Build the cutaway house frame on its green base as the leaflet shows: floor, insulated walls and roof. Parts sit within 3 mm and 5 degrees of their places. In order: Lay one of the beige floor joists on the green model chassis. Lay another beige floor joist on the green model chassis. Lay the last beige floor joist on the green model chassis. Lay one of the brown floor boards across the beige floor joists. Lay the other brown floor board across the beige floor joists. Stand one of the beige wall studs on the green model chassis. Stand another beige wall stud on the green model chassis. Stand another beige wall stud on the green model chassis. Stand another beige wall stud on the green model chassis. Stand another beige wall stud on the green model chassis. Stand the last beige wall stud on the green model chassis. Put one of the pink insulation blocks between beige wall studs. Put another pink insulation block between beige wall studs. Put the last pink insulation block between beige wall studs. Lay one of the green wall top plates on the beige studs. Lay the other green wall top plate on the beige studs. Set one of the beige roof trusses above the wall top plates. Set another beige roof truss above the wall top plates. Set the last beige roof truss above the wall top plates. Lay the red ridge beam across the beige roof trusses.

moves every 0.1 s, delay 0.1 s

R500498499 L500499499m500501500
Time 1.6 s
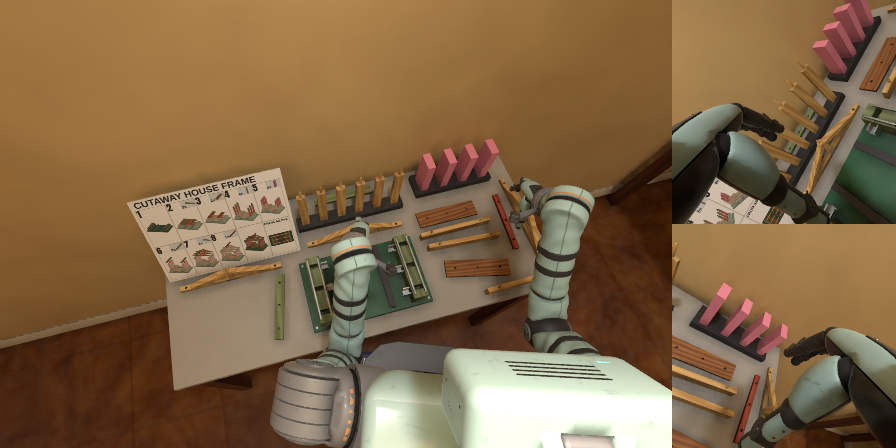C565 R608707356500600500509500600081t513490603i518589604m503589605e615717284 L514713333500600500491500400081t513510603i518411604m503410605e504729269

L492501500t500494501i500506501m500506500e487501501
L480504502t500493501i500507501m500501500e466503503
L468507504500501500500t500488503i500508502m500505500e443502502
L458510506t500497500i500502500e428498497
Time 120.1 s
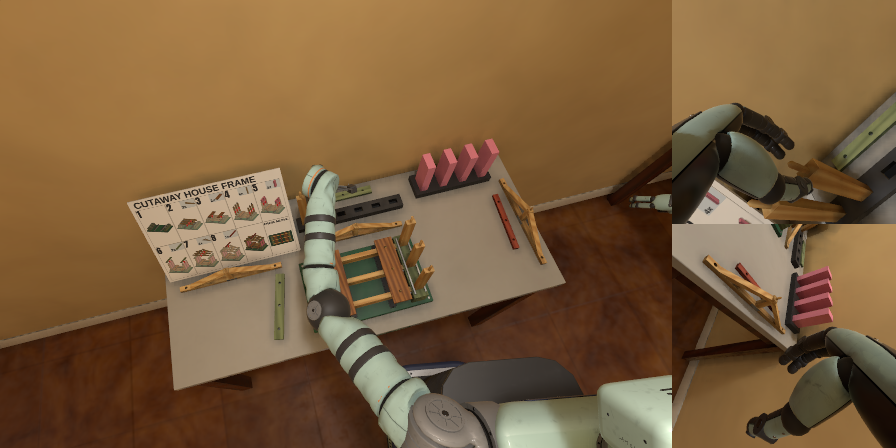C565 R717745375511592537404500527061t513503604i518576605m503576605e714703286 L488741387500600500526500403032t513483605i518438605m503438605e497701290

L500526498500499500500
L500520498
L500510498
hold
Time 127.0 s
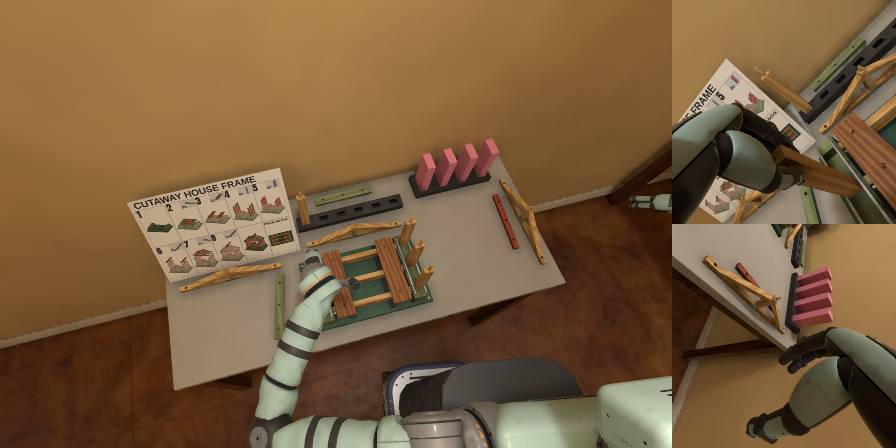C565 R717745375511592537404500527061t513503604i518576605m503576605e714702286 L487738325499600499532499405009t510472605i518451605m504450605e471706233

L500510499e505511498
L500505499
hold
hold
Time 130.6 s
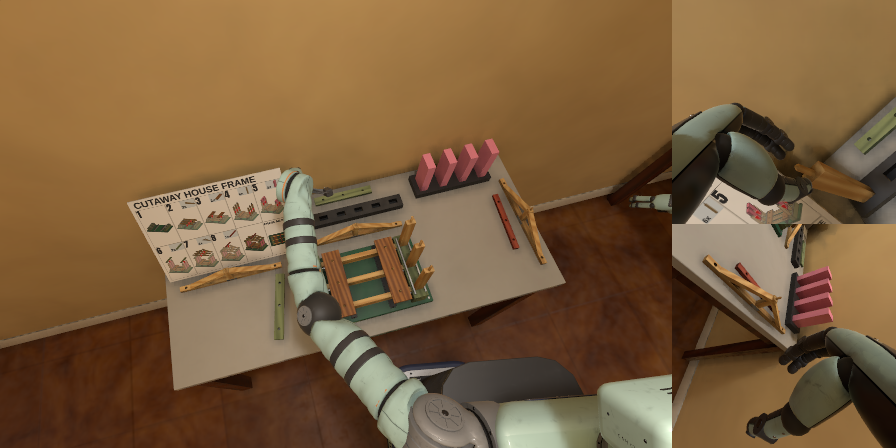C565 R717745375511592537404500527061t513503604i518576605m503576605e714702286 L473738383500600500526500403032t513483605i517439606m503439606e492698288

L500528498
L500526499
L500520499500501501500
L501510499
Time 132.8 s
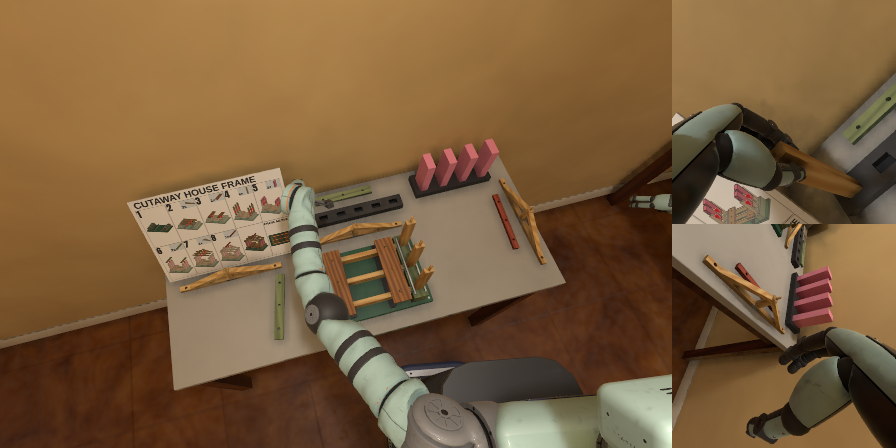C565 R717745375511592537404500527061t513503604i518576605m503576605e714702286 L473750383499600500525500403009t513470605i519449605m504449606e496701289

L500498498
hold
hold
L500486498
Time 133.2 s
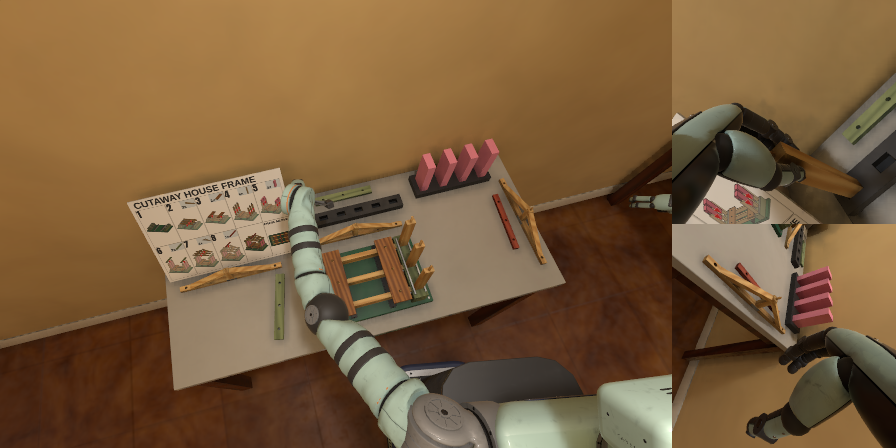C565 R717745375511592537404500527061t513503604i518576605m503576605e714702286 L474750383499600500525500403009t513470605i519449605m504449606e495702289

L501473498
L505465494
L511461489
L521468479
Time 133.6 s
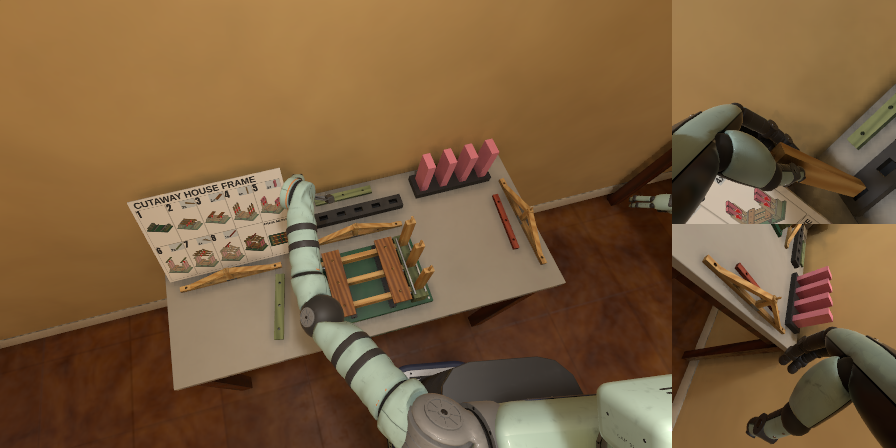C565 R717745375511592537404500527061t513503604i518576605m503576605e714702286 L475738382499600500525501403009t512470605i519449605m504449606e491700285

L528477470
L527482463
L521484458
L511487454
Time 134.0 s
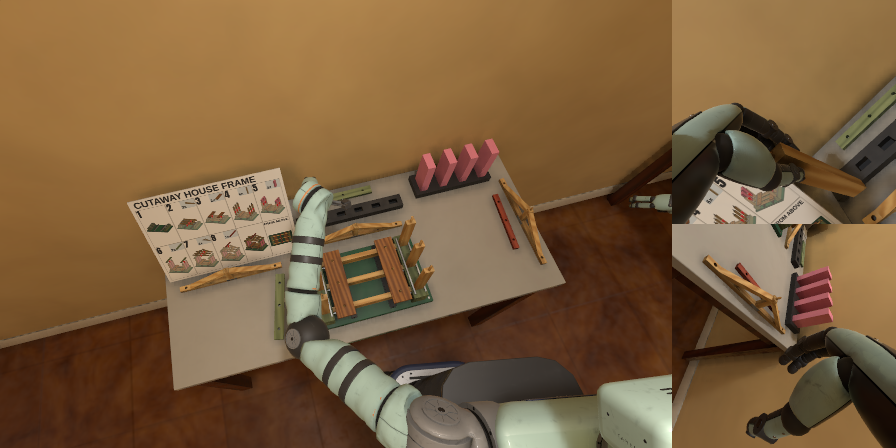C565 R717745375511592537404500527061t513503604i518576605m503576605e714702286 L485729371499600501525501403009t512470605i519450605m504449606e485704276

L501489452
L490491453
L483493457
L485501469
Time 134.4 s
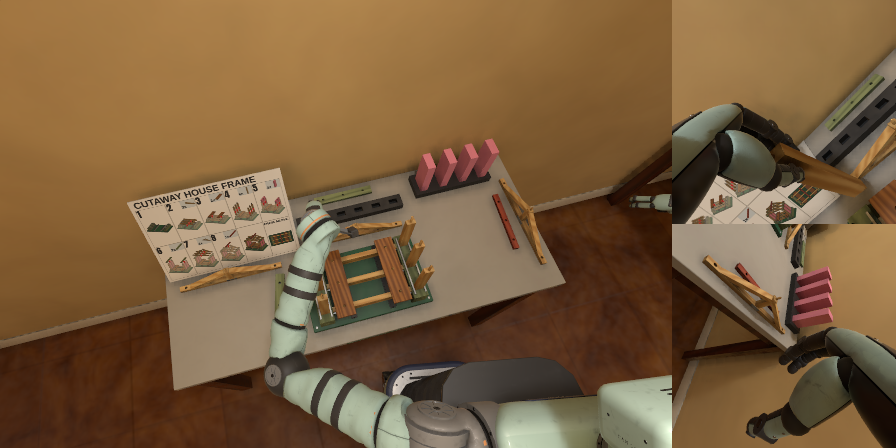C565 R717745375511592537404500527061t513503604i518576605m503576605e714702286 L486724348499600501525502403009t511470605i519450605m504449606e473702254

L490509481
L495507491
hold
hold
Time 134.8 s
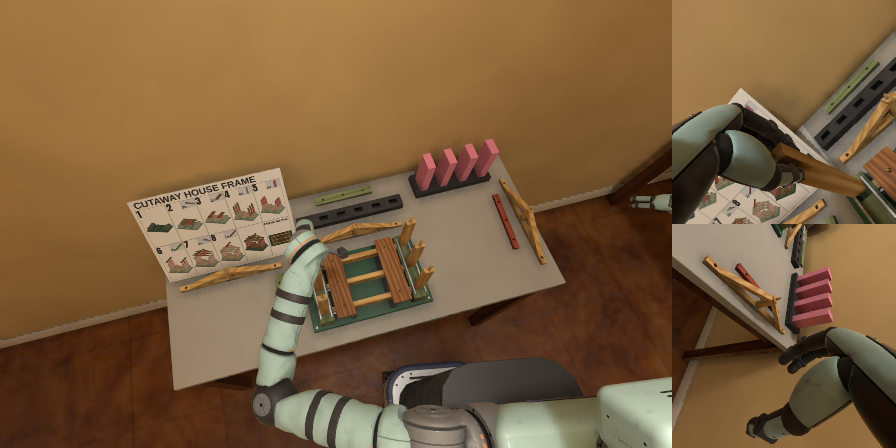C565 R717745375511592537404500527061t513503604i518576605m503576605e714702286 L482727341500600500525501403009t511470605i519450605m504449606e472703249

hold
hold
L500505498500496501500
L501511498500493501500
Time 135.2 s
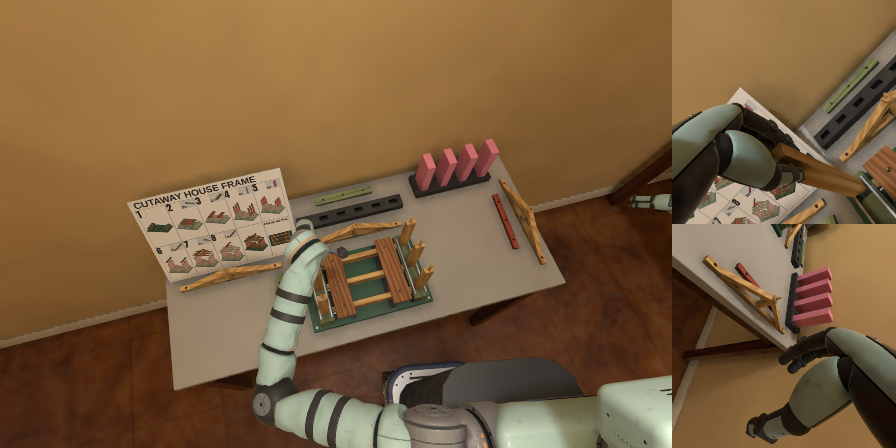C565 R717745375511592537404500527061t513503604i518576605m503576605e714702286 L482728341499600500528500404009t511470605i519450605m504449606e472703249

L501507499500495501500
L501502499
hold
hold
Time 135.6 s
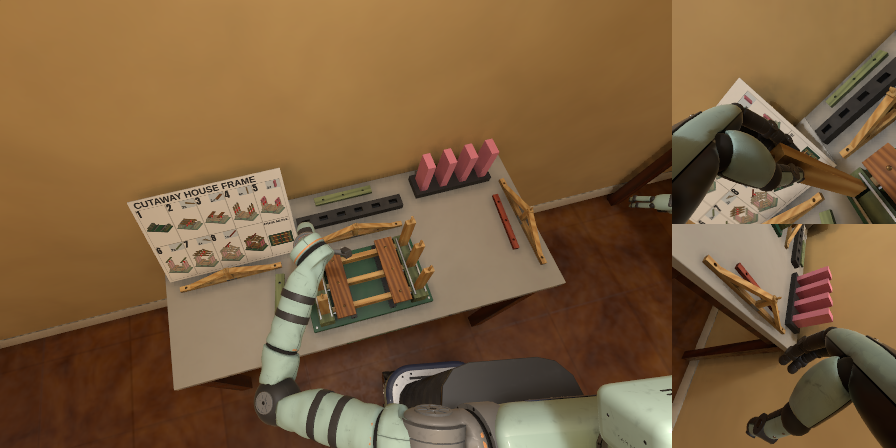C565 R717745375511592537404501527061t513503604i518576605m503576605e714702286 L482730341498600500532500405009t511470605i519450605m504449606e473704249

hold
L500500499
L500503499
L500505499
L500506499
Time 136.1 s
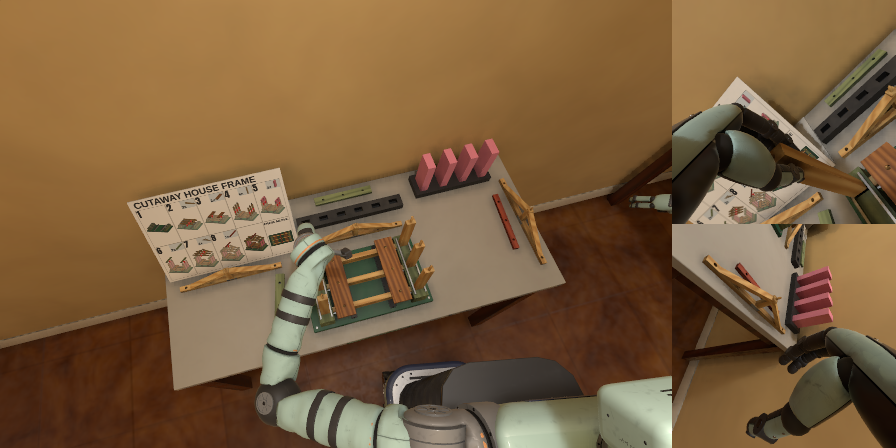C565 R717745375511592537404500527061t513503604i518576605m503576605e714702286 L483732341498600500532500405009t511470605i519450605m504449606e473705248

L500507499
L500507499
L500504499
hold
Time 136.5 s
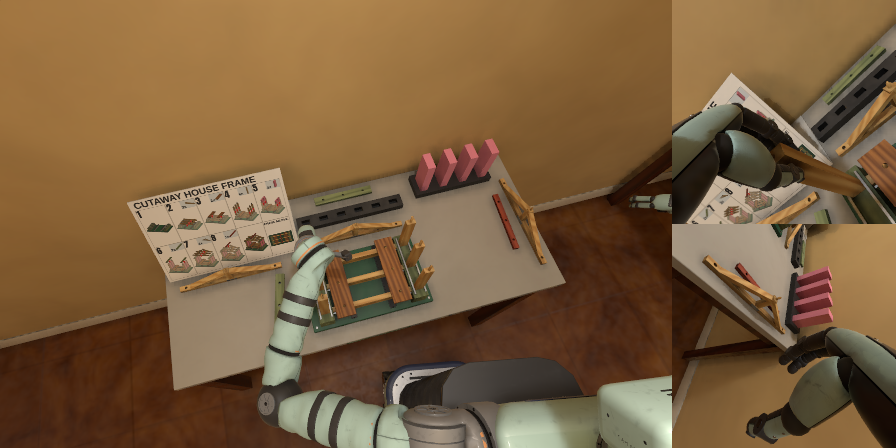C565 R717745375511592537404500527061t513503604i518576605m503576605e714702286 L483735341498600500532500405009t511470605i519450605m504449606e474707248

hold
hold
L500505498
L500512498
L500512499
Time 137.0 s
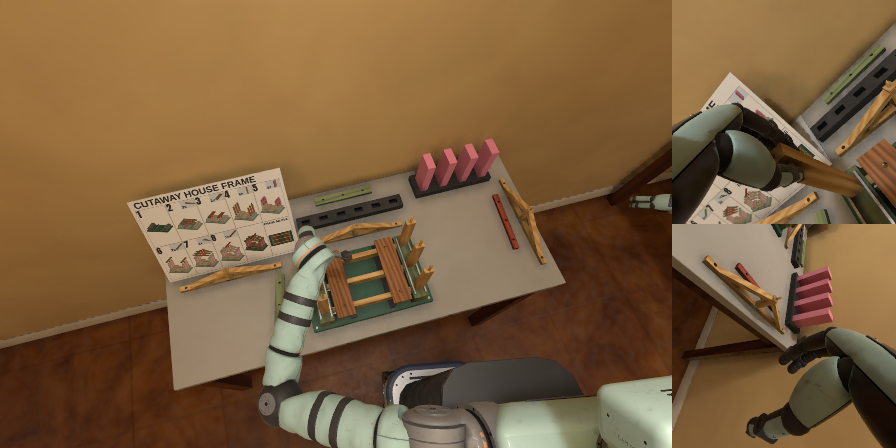C565 R717745375511592537404500527061t513503604i518576605m503576605e714702286 L483737341498600500532500405009t511470605i519450605m504449606e474708247

L500510499
hold
L500500499
hold
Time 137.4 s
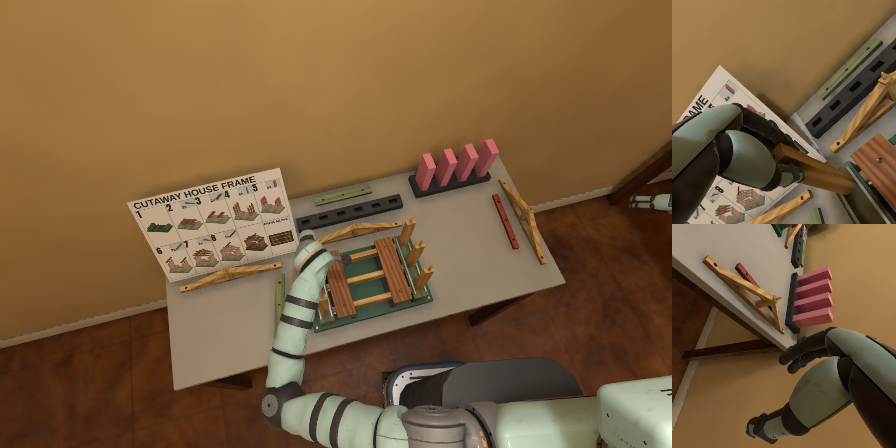C565 R717745375511592537404500527061t513503604i518576605m503576605e714702286 L483741341498600500532500405009t511470605i519450605m504449606e475710247

hold
L500499499t499497499i499500500m500501500
L500500499t500499500
L500499498t501500500i500499500m500499500
L500498498t501500500
Lt500501500i501498500m500498500
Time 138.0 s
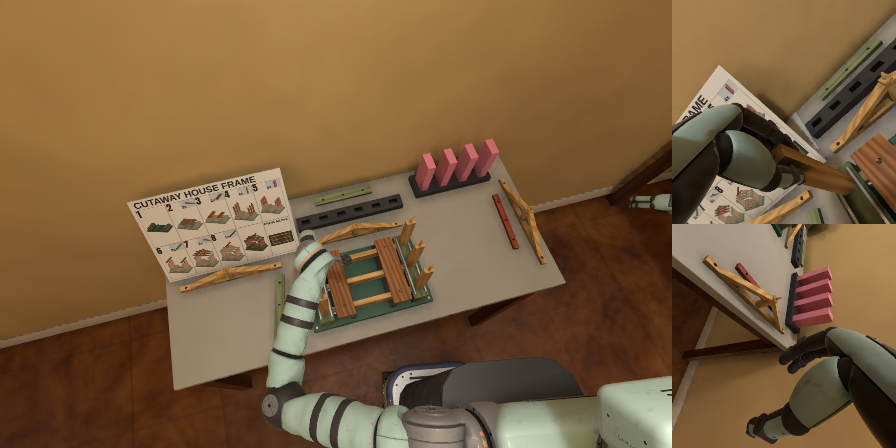C565 R717745375511592537404500527061t513503604i518576605m503576605e714702286 L483742341498600500532500405012t511472606i519448606m504448606e475710247

L499496499t500502500i501498500m500498500
L500484499t500506499i500495500m500495499
L500471499t501511499i499490500m500490499
L499460498500502500500t501509499i499492500m500493499
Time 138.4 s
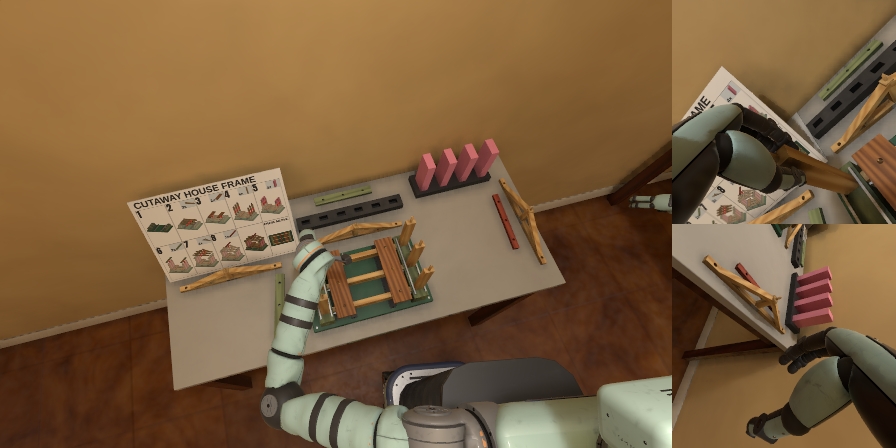C565 R717745375511592537404500527061t513503604i518576605m503576605e714702286 L483737341498600500532501405019t511476605i520445606m504444606e473707248

L497457494500506500500i499496500m500497500
L492471484499511499500
L487487475499516499500t501500500i499500500e492493474
L483496469500518500500e496500468
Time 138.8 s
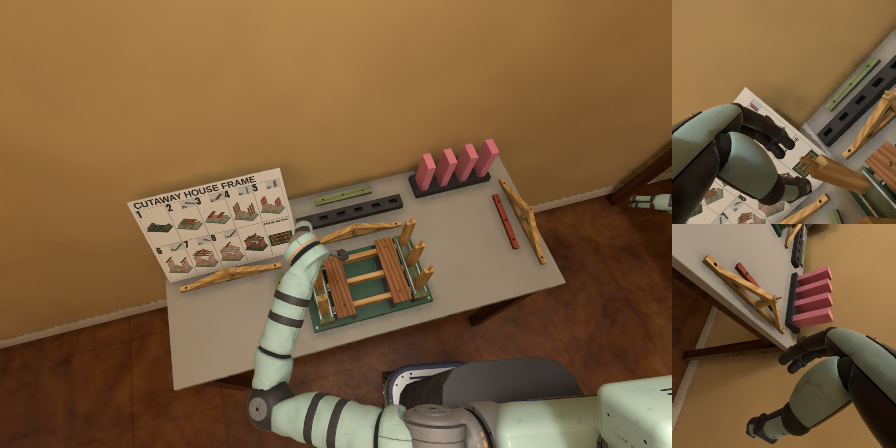C565 R717745375511592537404500527061t513503604i518576605m503576605e714702286 L481723337498600500523500403032t512483605i519439606m504439605e470699245

L482499468500519500500e498501467
L482498468500519500500e499500470
L483499468499518499500e500501474
L484500469499518499500e502503478
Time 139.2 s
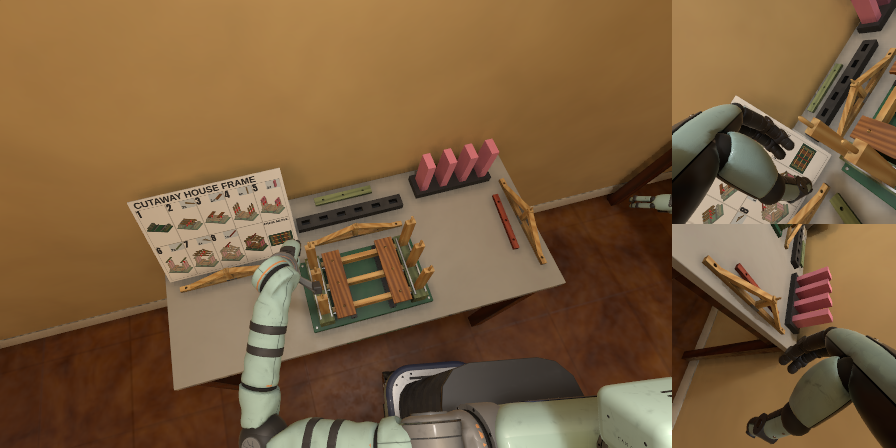C565 R717745375511592537404500527061t513503604i518576605m503576605e714703286 L473722322498600501491501400032t513483605i518439606m504439605e469699228

L484502470499519500500e503504481
L484505472499519500500
L486508474499518500500
L488511477499518500500
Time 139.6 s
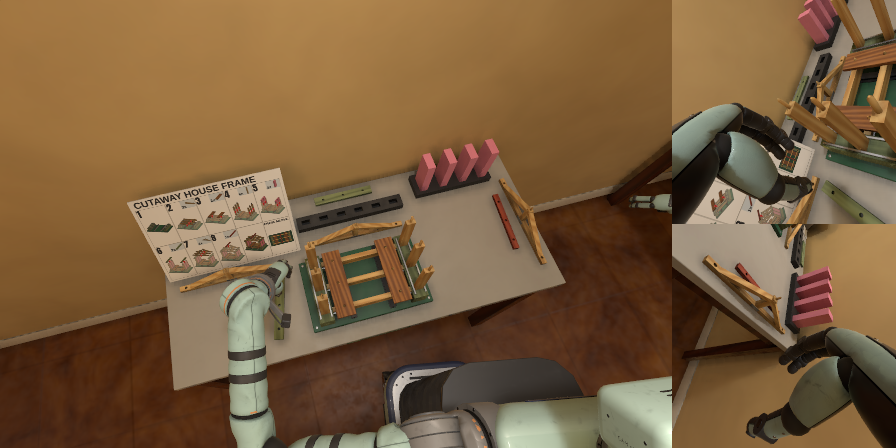C565 R717745375511592537404500527061t513503604i518576605m503576605e714702286 L467723311499600501466500406032t513483605i518439606m504439605e470701221

L489515479499519500500
L491518483499519500500
L493521486499518500500
L495524489499518500500
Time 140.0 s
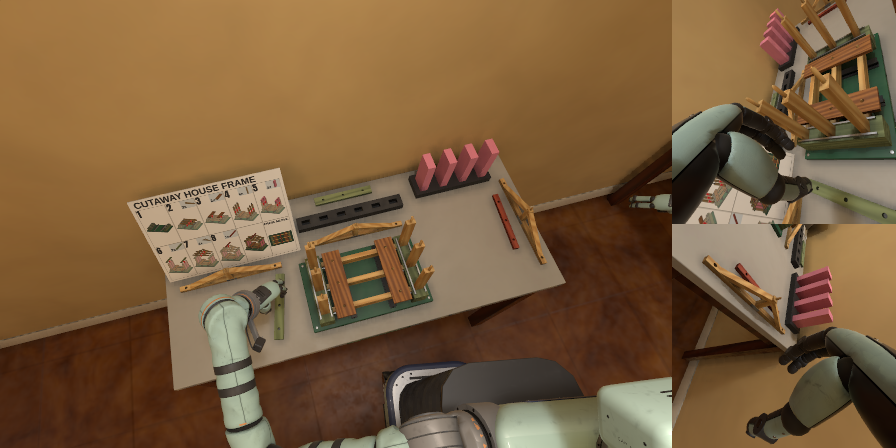C565 R717745375511592537404500527061t513503604i518576605m503576605e714702286 L463730302499600501440500420032t513483605i518439606m504439605e471703219

L496526492499518500500
L498529495500518500500e505513514
L499532497500518500500e506515517
L500533498499518500500e505513519
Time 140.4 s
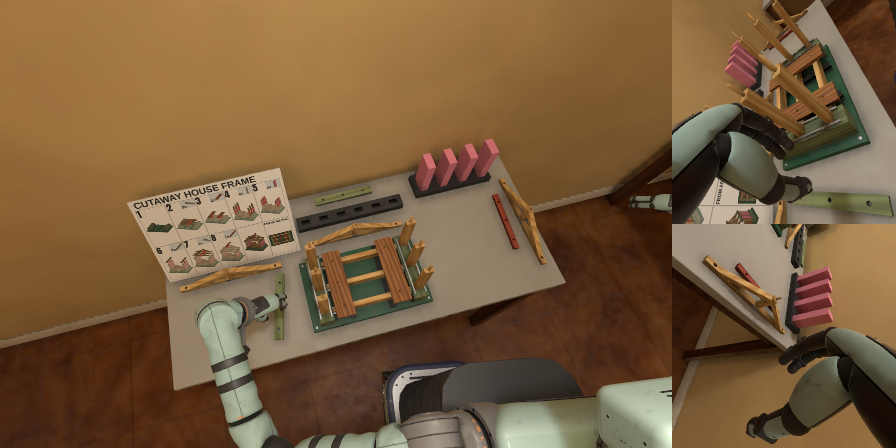C565 R717745375511592537404501527061t513503604i518576605m503576605e714702286 L461744299500600501418500442032t513483605i518439606m504439605e473709225

L500534499499518500500
L500534500500519501500
L501535499500519501500
L501534499500518501500
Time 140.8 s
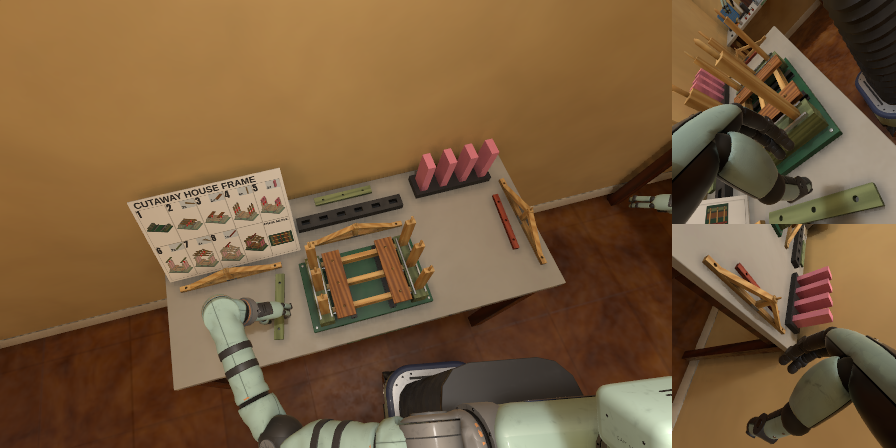C565 R717745375511592537404501527061t513503604i518576605m503576605e714703286 L460758299500600500406500465032t513483605i518439606m504439605e475713232

L500533499500517501500
L500529499500514500500
L500524499500510501500
L500513499500505501500
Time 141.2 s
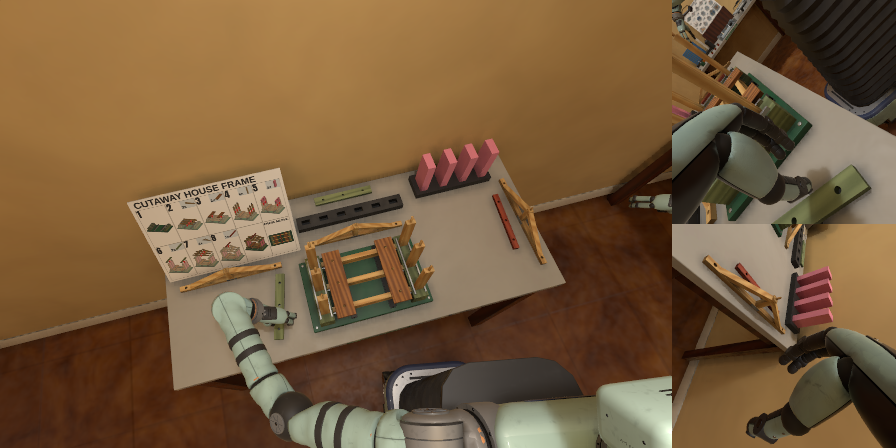C565 R717745375511592537404501527061t513503604i518576605m503576605e714703286 L461775298501600500400501492032t513483605i518439606m504439605e480718245

hold
hold
B500500501
B502500507
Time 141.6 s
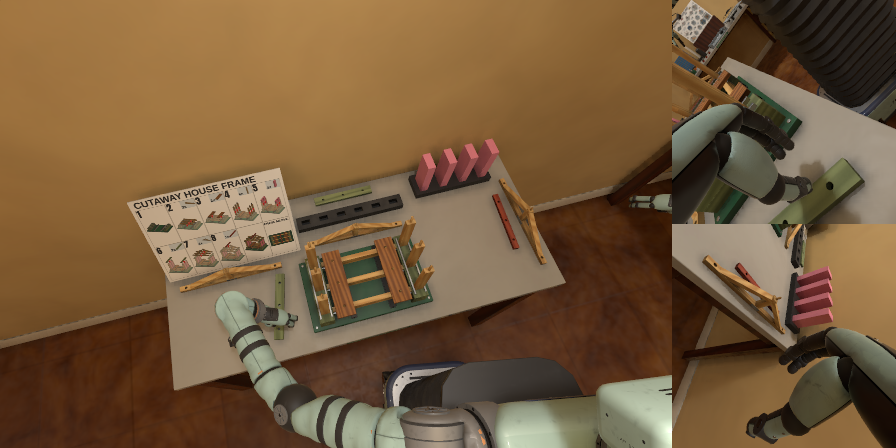C565 R717745375511592537404501527061t513503604i518576605m503576605e714703286 L460777298500600500400500495032t513483605i518439606m504439605e480718245

B505499520
B509499534
B512500546
L500500501 B515500556
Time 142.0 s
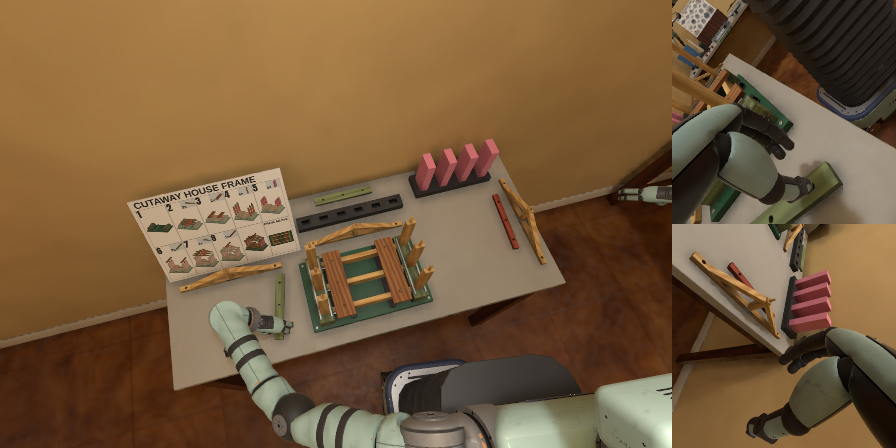C565 R708745383508592538402500521061t513503604i518576605m503576605e710703295 L457777292500600500401500489032t513483605i518439606m504439605e479718240

B517499564
B518499570
B519500572
B519500570
